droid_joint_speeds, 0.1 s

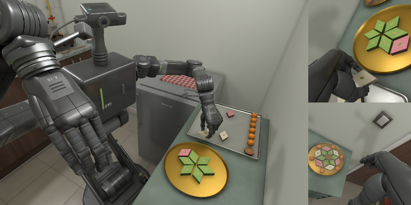R joints 121 55 -60 94 -94 113 -144, 424 -321 398, 0 0 -100, 100 0 0, 96, tips 15 -12 123, 21 106 124, 4 106 125, -13 107 122, -28 104 102. L joints 70 63 -62 120 70 -68 25, 453 210 63, 0 1 -100, -85 52 1, 19, tips 15 -23 124, 15 -70 125, 7 -44 67, -10 -42 59, -21 -40 54. Torso joints 277. Base. Camera 669 -420 655, -53 63 -57, 76 66 2

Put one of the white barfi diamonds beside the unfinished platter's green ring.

[0.00, 0.00, 0.00, 0.00, 0.00, 0.00, 0.00, 0.00, 0.000, 0.000, 0.000, 0.000, 0.000, 0.000, 0.000, 0.000, 0.000, 0.000, 0.000, 0.000, 0.000, 0.000, 0.000, 0.08, -0.48, -0.04, -0.26, 0.21, -0.03, -0.53, 0.96, 0.000, 0.000, 0.000, 0.000, 0.000, 0.000, 0.000, 0.000, 0.000, 0.000, 0.000, 0.000, 0.000, 0.000, 0.000, 0.000, 0.000, 0.000, 0.00]
